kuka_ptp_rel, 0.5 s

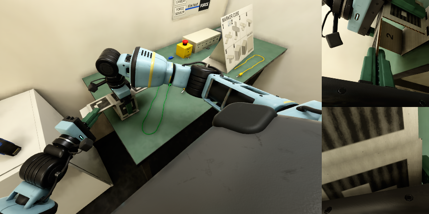R joints 100 24 -66 80 67 -100 -41, 593 -149 799, 1 0 -100, 100 0 1, 98. L joints 63 24 -49 107 -140 23 -79, 561 -37 863, 57 -81 -10, -20 -2 -98, 2. Torso joints 337. Base. Camera 196 -48 1232, 50 -39 -77, -62 -78 0

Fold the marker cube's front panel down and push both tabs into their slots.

R: PTP_REL {A1 -1.36, A2 -0.49, A3 -0.80, A4 -1.50, A5 -1.37, A6 1.79, A7 -0.80}
R: GRIP(101.2)
L: PTP_REL {A1 -1.12, A2 0.61, A3 -2.42, A4 -2.55, A5 -2.68, A6 -9.13, A7 -5.20}
L: GRIP(0.3)
